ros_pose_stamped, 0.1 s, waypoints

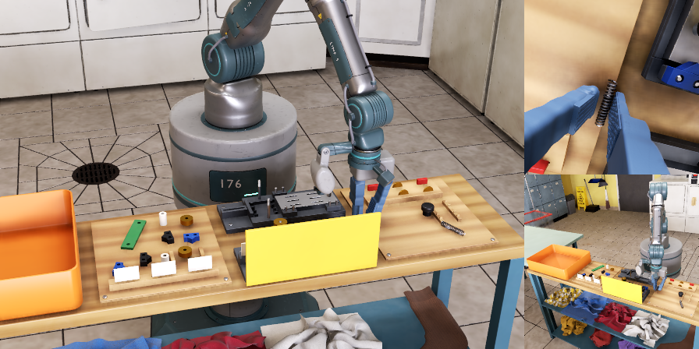R 504 239 816, 0 -1 -100, 15 -99 1, 17. Base. Camera 1927 -116 1725, -87 9 -48, 10 99 0
pose: {position: {x: 0.5039, y: 0.2390, z: 0.8161}, orientation: {x: 0.997, y: 0.074, z: 0.001, w: 0.004}}
gripper: {position: 0.0169}
base: {forward: 0.0000, left: 0.0000, turn_left: 0.000}

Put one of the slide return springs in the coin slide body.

pose: {position: {x: 0.5039, y: 0.2399, z: 0.8124}, orientation: {x: 0.997, y: 0.074, z: 0.001, w: 0.016}}
base: {forward: -0.0004, left: 0.0011, turn_left: 0.000}
